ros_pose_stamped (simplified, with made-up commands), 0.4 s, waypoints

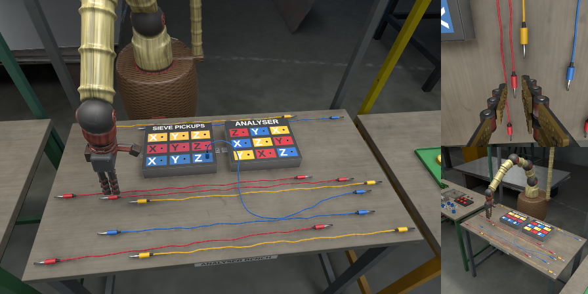R 653 -104 78, 0 -12 -99, 100 0 0, 24. Base. Camera 1169 145 809, -66 10 -75, 11 99 3
pose: {position: {x: 0.6533, y: -0.1041, z: 0.0780}, orientation: {x: 0.706, y: 0.706, z: -0.040, w: 0.042}}
gripper: {position: 0.0239}
base: {forward: 0.0000, left: 0.0000, turn_left: 0.000}

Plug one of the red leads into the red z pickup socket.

pose: {position: {x: 0.6523, y: -0.1068, z: 0.0323}, orientation: {x: 0.705, y: 0.710, z: 0.004, w: 0.002}}
base: {forward: 0.0001, left: -0.0002, turn_left: 0.000}
